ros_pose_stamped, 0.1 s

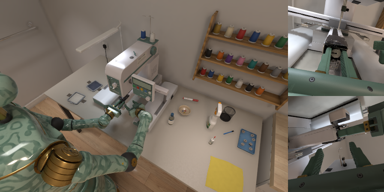R 584 -118 174, 36 89 -28, -93 38 0, 59. L 590 -32 140, 100 -2 2, -2 -100 -1, 22. Base. Camera 58 -568 1014, 57 35 -74, 52 -86 -1
right_pose: {position: {x: 0.5841, y: -0.1183, z: 0.1745}, orientation: {x: -0.446, y: 0.666, z: 0.334, w: 0.496}}
right_gripper: {position: 0.0594}
left_pose: {position: {x: 0.5895, y: -0.0321, z: 0.1398}, orientation: {x: 0.699, y: -0.009, z: 0.715, w: 0.005}}
left_gripper: {position: 0.0221}
base: {forward: 0.0000, left: 0.0000, turn_left: 0.000}

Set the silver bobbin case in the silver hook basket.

right_pose: {position: {x: 0.5841, y: -0.1184, z: 0.1745}, orientation: {x: -0.446, y: 0.666, z: 0.334, w: 0.496}}
left_pose: {position: {x: 0.5922, y: -0.0324, z: 0.1403}, orientation: {x: 0.699, y: -0.009, z: 0.715, w: 0.005}}
left_gripper: {position: 0.0122}
